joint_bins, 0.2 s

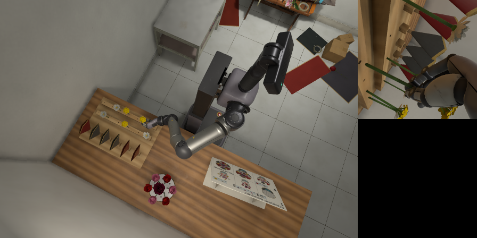R joints 91 118 -45 108 10 73 -22, -402 -315 117, -90 16 -41, -20 -98 7, 0, tips 13 39 104, 18 45 105, 3 42 104, -11 39 102. Torso joints 829. Base. Camera -76 -491 1427, -9 21 -97, 90 44 1

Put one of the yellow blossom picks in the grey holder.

126 126 128 130 128 129 130 0 128 128 128 128 128 128 128 128 128 129 126 127 128 128 128 128
